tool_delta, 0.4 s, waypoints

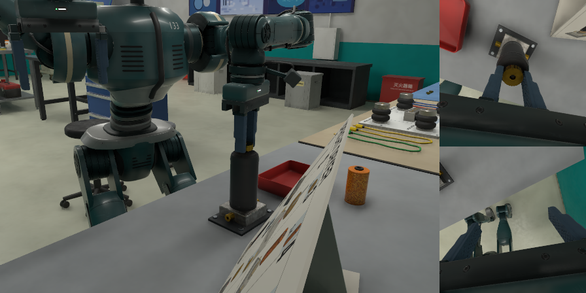R -252 82 598, 0 100 0, -82 0 -57, 110. L 52 216 681, 0 100 -1, -51 -1 -86, 31. Base. Camera 381, 0 31 95, 100 -1 0

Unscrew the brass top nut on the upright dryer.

R500500500 L500500501500500395494 B500500500
